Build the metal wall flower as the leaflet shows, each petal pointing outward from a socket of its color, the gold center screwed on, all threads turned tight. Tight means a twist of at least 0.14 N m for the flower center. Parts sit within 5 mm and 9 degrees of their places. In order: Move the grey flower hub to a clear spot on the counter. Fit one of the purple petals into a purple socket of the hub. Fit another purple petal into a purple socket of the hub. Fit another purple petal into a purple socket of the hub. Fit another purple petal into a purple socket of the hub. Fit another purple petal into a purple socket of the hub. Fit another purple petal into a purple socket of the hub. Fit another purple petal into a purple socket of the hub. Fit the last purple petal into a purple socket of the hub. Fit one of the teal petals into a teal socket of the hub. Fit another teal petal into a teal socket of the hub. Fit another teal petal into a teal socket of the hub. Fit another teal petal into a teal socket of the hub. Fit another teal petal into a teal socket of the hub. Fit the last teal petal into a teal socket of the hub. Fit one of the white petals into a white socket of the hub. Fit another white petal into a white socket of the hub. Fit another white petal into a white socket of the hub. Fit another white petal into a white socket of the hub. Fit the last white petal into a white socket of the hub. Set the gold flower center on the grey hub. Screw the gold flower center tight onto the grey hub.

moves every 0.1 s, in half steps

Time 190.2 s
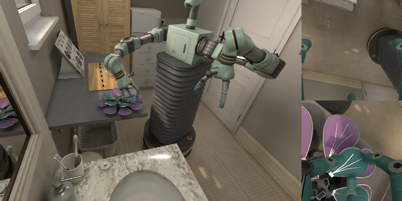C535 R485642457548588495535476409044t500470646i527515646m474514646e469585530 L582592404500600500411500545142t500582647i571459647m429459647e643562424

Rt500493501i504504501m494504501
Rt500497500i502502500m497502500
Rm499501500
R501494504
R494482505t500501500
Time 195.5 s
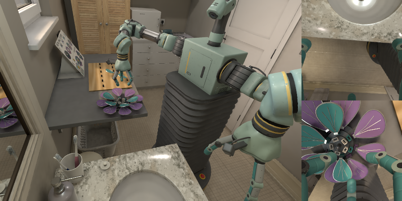C535 R469624469500600499567501574058t500463646i531518646m468518646e473559541 L568592313500600500420500560142t500582647i571459647m429459647e632562322

hold
hold
hold
hold
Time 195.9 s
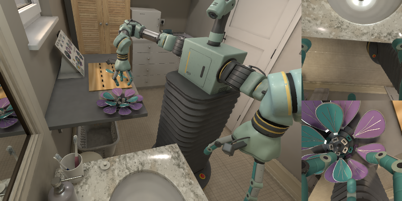C535 R469624469500600499567501574058t500463646i531518646m468518646e472559540 L568592312500600500420500560142t500582647i571459647m429459647e632562322

hold
hold
hold
hold
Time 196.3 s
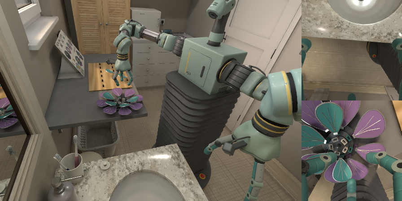C535 R469624469500600499567501574058t500463646i531518646m468518646e472559540 L568592312500600500420500560142t500582647i571459647m429459647e632562322

hold
R499498530498496501500
R496500559500488503500
R493502596498464510500
R491504618499438517500
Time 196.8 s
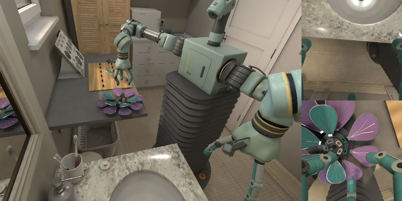C535 R468624476498600498563502578058t500463646i531518646m468518646e476560547 L568592312500600500420500560142t500582647i571459647m429459647e632562322

R492506634500414524500
R491506640502398530500
R492508644508390533500
R492510644510386536500
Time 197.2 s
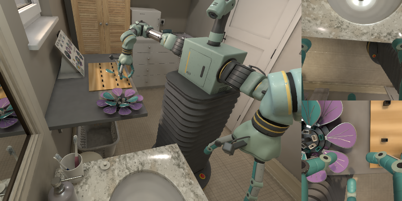C535 R466625497485599494518508598058t500463646i531518646m468518646e491565568 L568592312500600500420500560142t500582647i571459647m429459647e632562322

R492510644516386537500
R492512644520386538500
R491516643524390540500e663582584
R491526637528398539500e662576569
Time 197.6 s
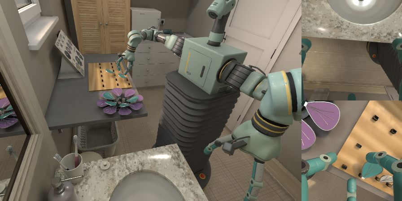C535 R464627518470595489458497591058t500463646i531518646m468518646e515577586 L568592313500600500420500560142t500582647i571459647m429459647e631562322

R491538621525422532500e638560547
R490550599518446521500e604542529
R487556567
R486554539505486506500
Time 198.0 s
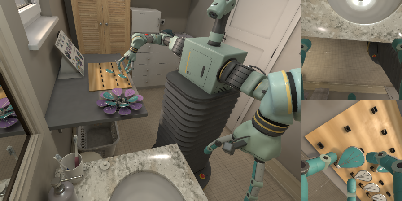C535 R462634535462591487431481569058t500463646i531518646m468518646e534586592 L568592313500600500420500560142t500582647i571459647m429459647e631562322

R487538516
hold
hold
hold
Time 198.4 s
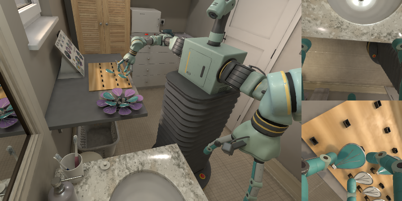C535 R460639537461591487429479567058t500463646i531518646m468518646e535586592 L568592312500600500420500560142t500582647i571459647m429459647e631562322

hold
hold
R501498502
hold
R500498500
R502498499
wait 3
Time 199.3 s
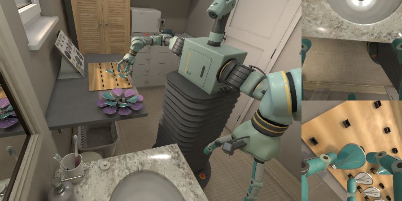C535 R460639537461591487429479568058t500463646i531518646m468518646e535586592 L568592312500600500420500560142t500582647i571459647m429459647e631562322

R497510500
R493520498
R489528496
R490528495
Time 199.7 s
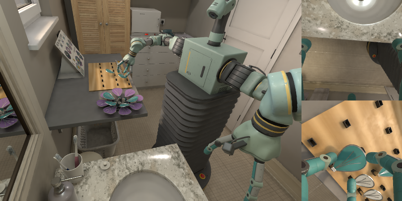C535 R459641537461591487429479568058t500463646i531518646m468518646e534586592 L568592312500600500420500560142t500582647i571459647m429459647e631562322

R492522497
R494514500500502500500
R497508500
Re496506498
